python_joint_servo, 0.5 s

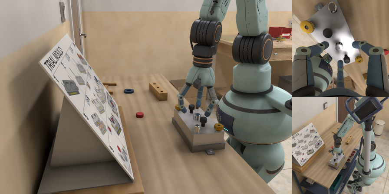R joints -33 4 137 -12 31 102, 255 164 98, 3 -2 -100, 51 -86 3, 68, tips 0 -42 146, 37 21 146, -36 21 146. Torso joints 270. Base. Camera 562 871 428, -17 -92 -36, -98 18 0
arm.servo_j([-0.574, 0.074, 2.399, -0.207, 0.544, 1.775])
arm.gripper.move(0.068)
arm.move_thumb(0.000, -0.042, 0.146)
arm.move_index(0.037, 0.021, 0.146)
arm.move_middle(-0.036, 0.021, 0.146)
torso.move(0.270)
base.move(0.000, 0.000, 0.000)

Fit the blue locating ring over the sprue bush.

arm.servo_j([-0.180, -0.097, 2.468, -0.052, 0.474, 1.130])
arm.gripper.move(0.070)
arm.move_thumb(0.000, -0.043, 0.146)
arm.move_middle(-0.038, 0.021, 0.146)
